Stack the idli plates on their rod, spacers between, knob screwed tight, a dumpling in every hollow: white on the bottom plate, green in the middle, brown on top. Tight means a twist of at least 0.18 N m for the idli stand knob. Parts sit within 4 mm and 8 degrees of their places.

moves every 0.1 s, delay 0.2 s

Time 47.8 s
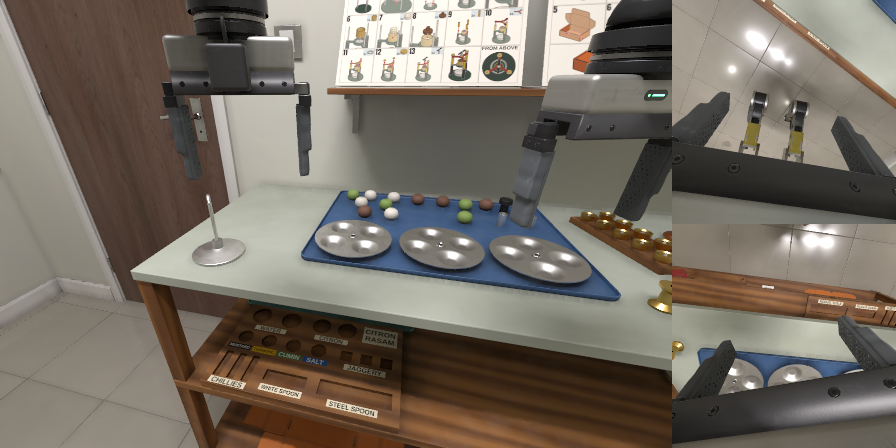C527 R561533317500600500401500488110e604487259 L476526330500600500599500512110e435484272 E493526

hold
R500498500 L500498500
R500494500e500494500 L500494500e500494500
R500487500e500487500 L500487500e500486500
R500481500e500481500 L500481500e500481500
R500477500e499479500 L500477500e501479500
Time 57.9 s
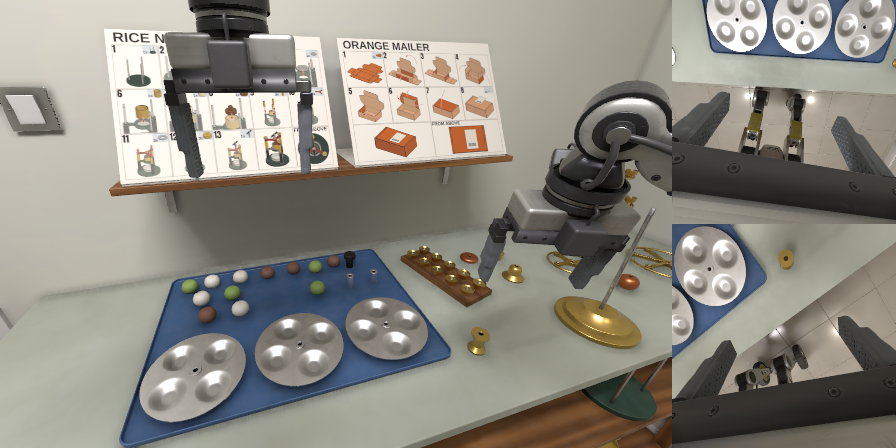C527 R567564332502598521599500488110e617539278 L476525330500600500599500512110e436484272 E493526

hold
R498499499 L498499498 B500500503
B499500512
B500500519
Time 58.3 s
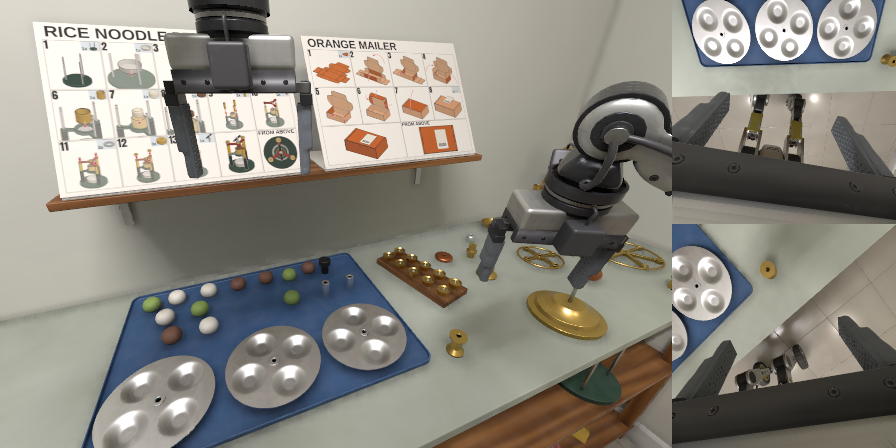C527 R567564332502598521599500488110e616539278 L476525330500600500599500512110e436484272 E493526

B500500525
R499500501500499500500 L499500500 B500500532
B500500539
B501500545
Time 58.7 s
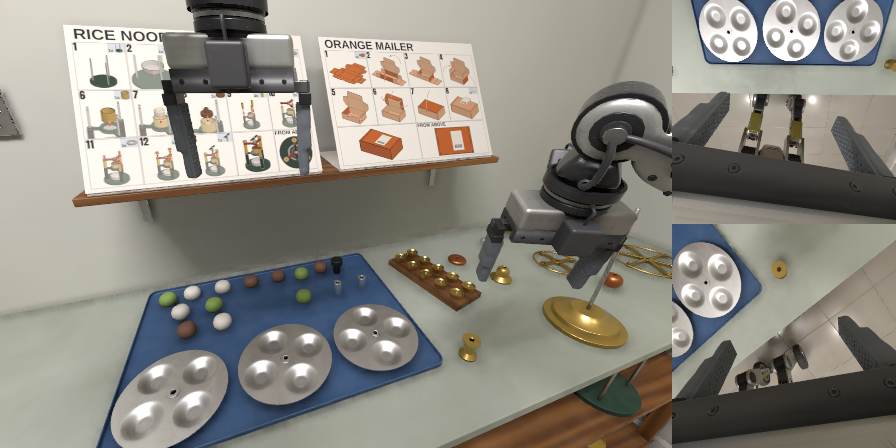C527 R567564332502598521599500488110e616539278 L476525330500600500599500512110e435484272 E493526

B501500551
B500500557
L499500500 B500500562
B500500566
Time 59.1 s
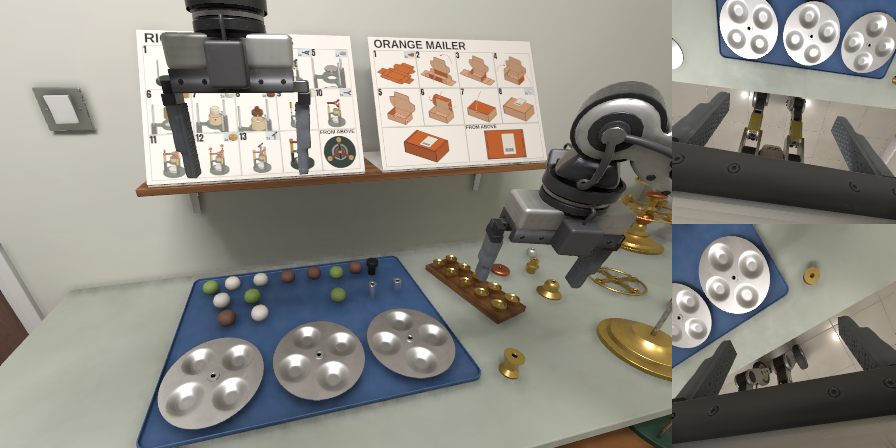C527 R566564332502598521599500488110e616539279 L476525330500600500599500512110e435484272 E493526

B500500571
R499500500 B500500575
B500500578
B500500580
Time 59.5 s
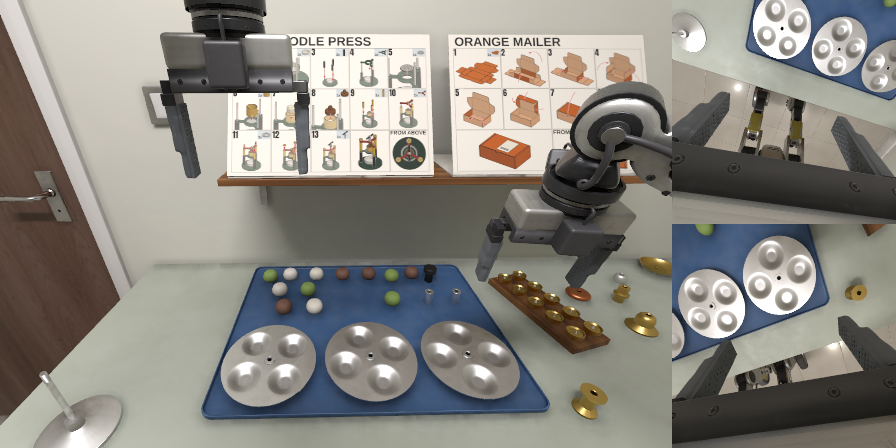C527 R566564332502598521599500488110e616539279 L476525330500600500599500512110e435484272 E493526

B500500582
L500500499 B500500583
B500500584
B500500584
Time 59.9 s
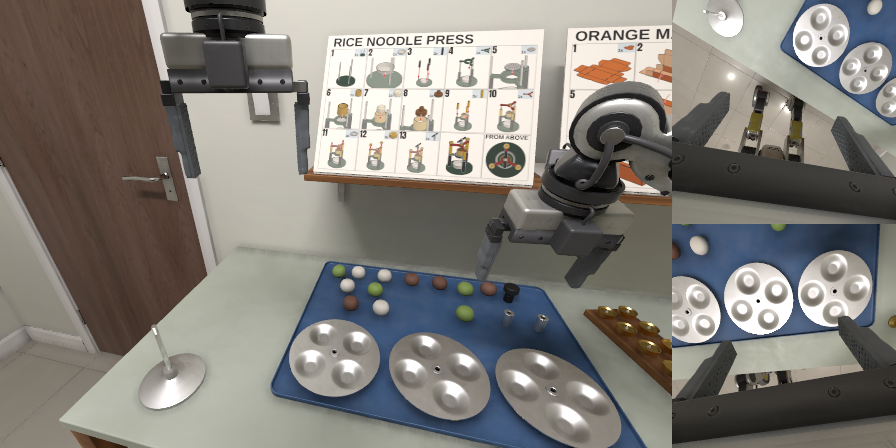C527 R566564332502598521599500488110e616539279 L476525330500600500599500512110e435484272 E493526

B500500584
B500500583
B500500581
B500500578
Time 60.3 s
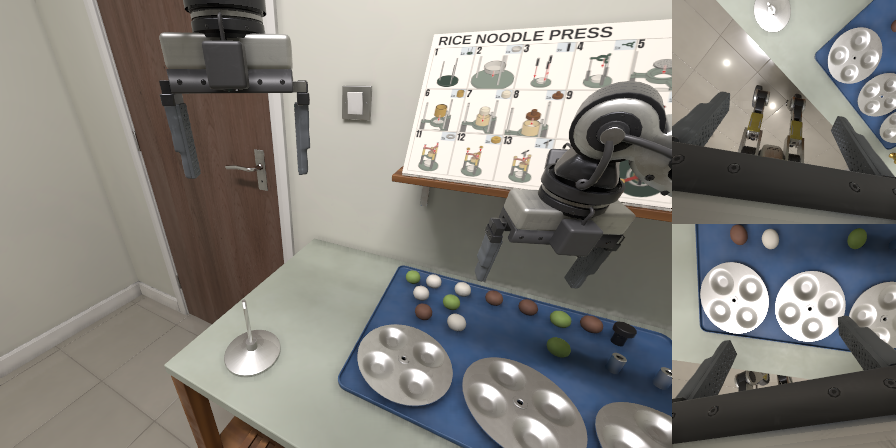C527 R566564332502598521599500488110e616539279 L476525330500600500599500512110e435484271 E493526

B500500575
B500500572
B500500568
B500500563
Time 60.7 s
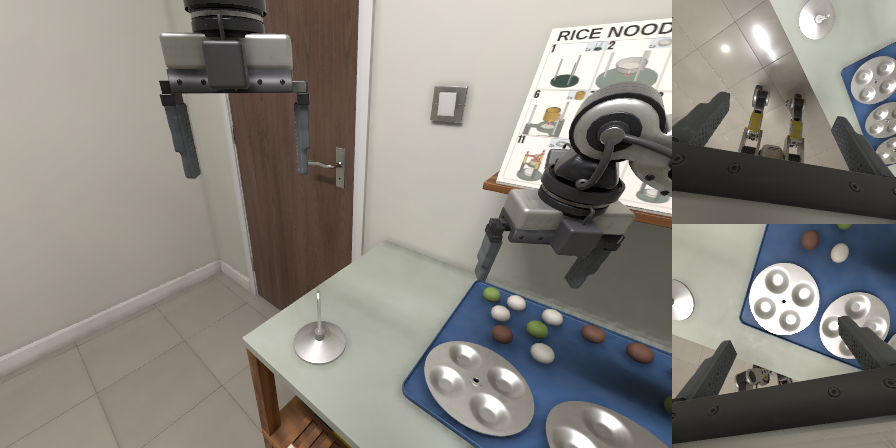C527 R566564332502598521599500488110e616539279 L476525330500600500599500512110e435484271 E493526

B500500557
R501500500 B500500552
B500500546
B500500540
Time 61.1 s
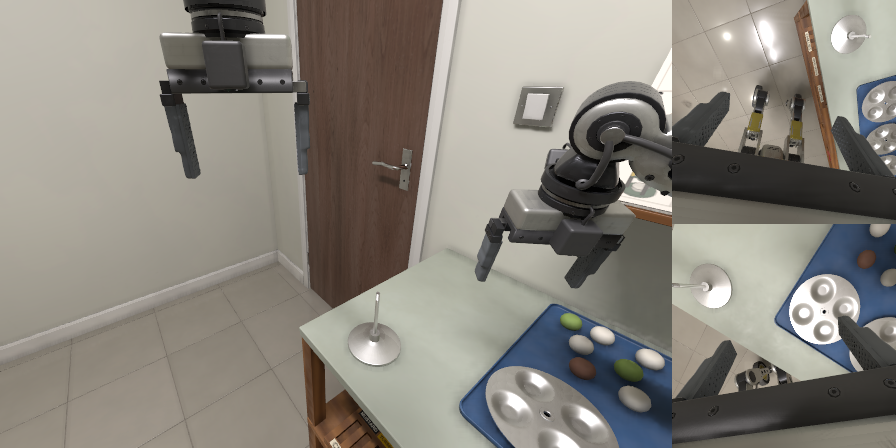C527 R566564332502598521599500488110e616539279 L476525330500600500599500512110e435484271 E493526

B500500534
L501500500 B500500527
B500500520
R501500499 B500500512
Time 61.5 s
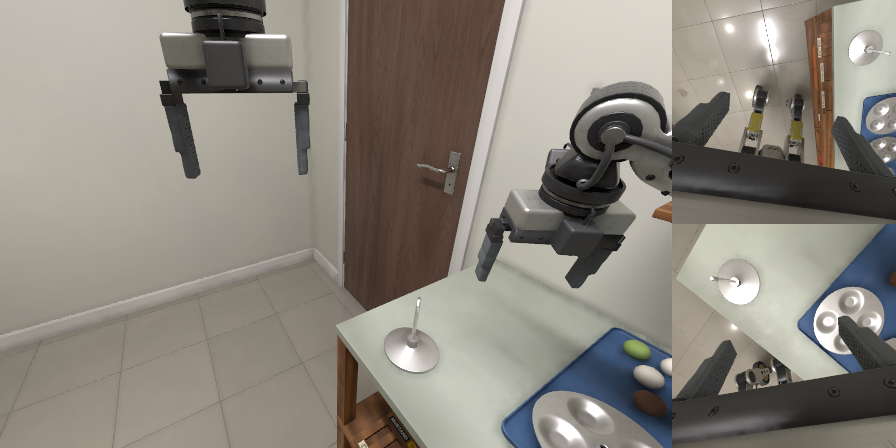C527 R566564332502598521599500488110e616539279 L476525330500600500599500512110e435484271 E493526

L501500501 B500500505
hold
hold
hold
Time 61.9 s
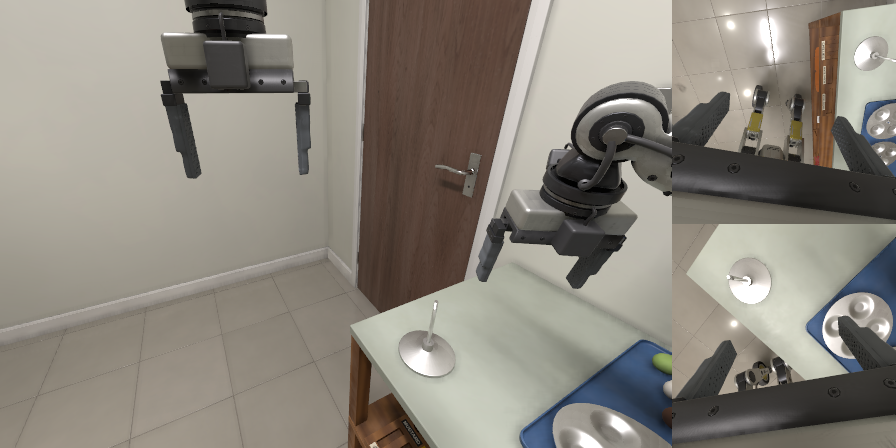C527 R567564332502598521599500488110e616539279 L476525330500600500599500512110e435484272 E493526

hold
E494501
E474506
E443513
E409520
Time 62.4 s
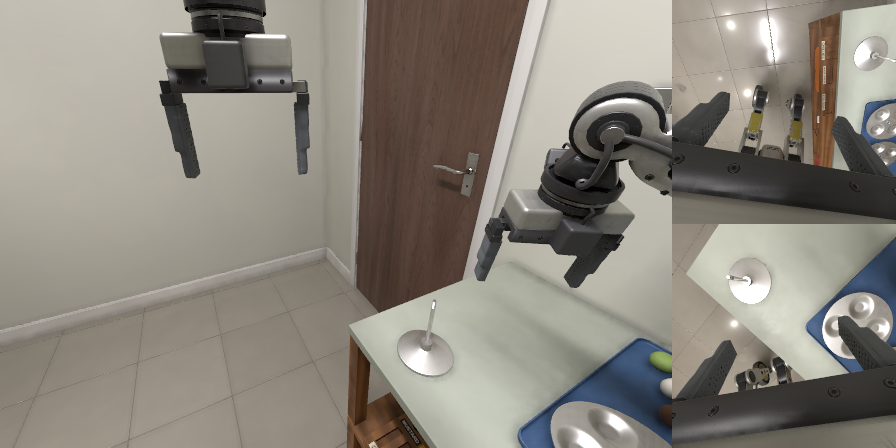C527 R565564333502598521599500490110e616539280 L475525330500600500599500513110e435484271 E492526

E381526
E362530
E356532
E364530
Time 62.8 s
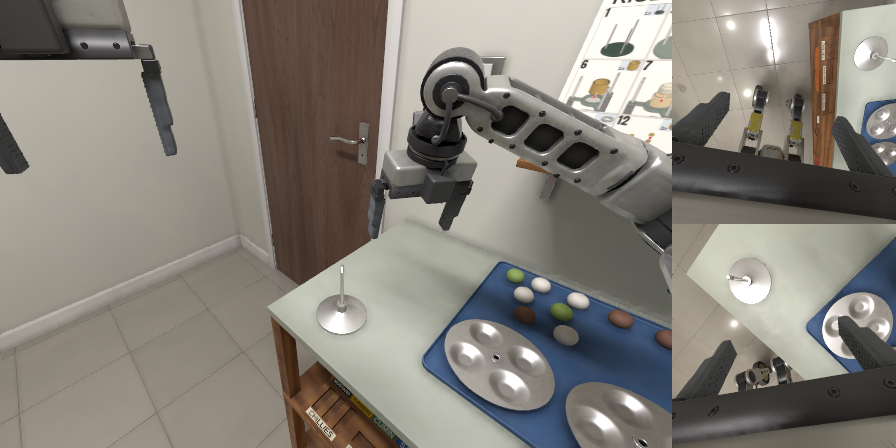C532 R520562350494598520596500528110e587537320 L438523313500600500587500550110e423482243 E470531

E385526
E416518
hold
hold
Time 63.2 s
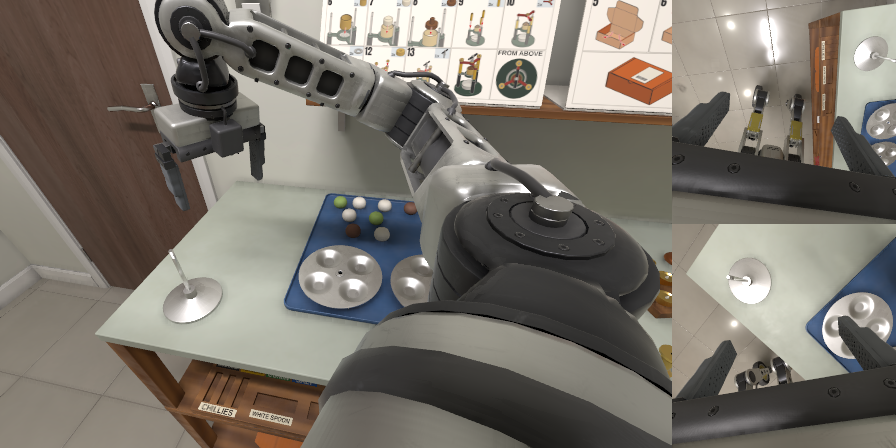C539 R451559342484598514566500575110e523534353 L401520266500600500547500589110e427479200 E438539

hold
hold
hold
hold
hold
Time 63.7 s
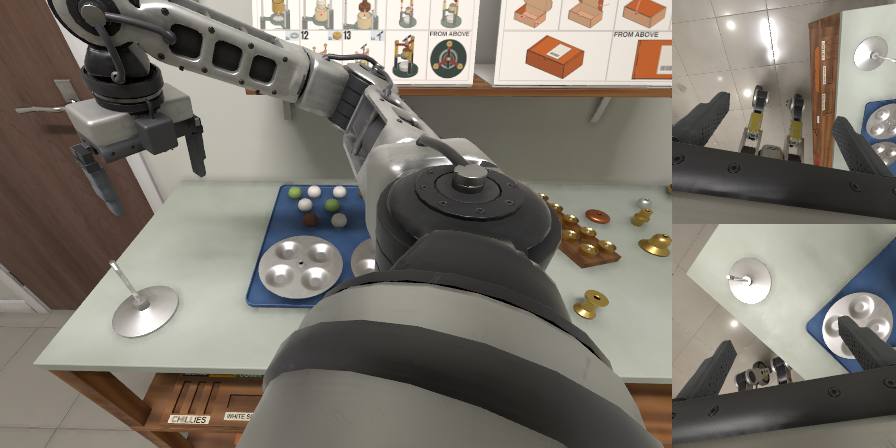C540 R438558336482598512557500582110e509534355 L398520255500600500536500593110e430478192 E431540

R501501499501504501460
R503502499501508501460
R506505499502512502460
R509508499502515502500
R512510501503517502500
